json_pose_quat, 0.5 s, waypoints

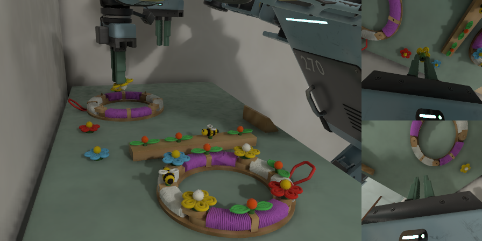R 445 -338 203, 1 0 -100, 87 -49 1, 12. L 569 -85 148, 2 0 -100, -36 93 -1, 15. Base. Camera 530 665 305, -13 -93 -33, -99 14 2
{"right": {"position": [0.445, -0.338, 0.203], "rotation": [0.003, 0.864, 0.503, 0.006], "gripper": 0.012}, "left": {"position": [0.569, -0.085, 0.148], "rotation": [0.009, -0.183, 0.983, -0.002], "gripper": 0.015}, "base": [0.000, 0.000, 0.000]}

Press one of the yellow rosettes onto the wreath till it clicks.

{"right": {"position": [0.445, -0.340, 0.202], "rotation": [0.002, 0.864, 0.503, 0.006]}, "left": {"position": [0.569, -0.087, 0.147], "rotation": [0.009, -0.182, 0.983, 0.000], "gripper": 0.010}, "base": [-0.003, 0.009, 0.000]}
